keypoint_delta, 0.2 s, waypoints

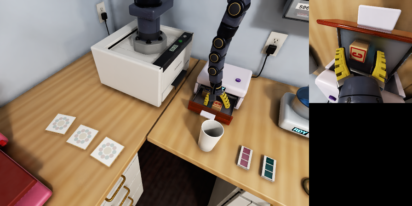R 275 556 511, 22 96 -20, -84 29 45, 63. Camera 605, 0 73 68, 100 0 0

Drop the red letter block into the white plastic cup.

R500500501462512518537487478
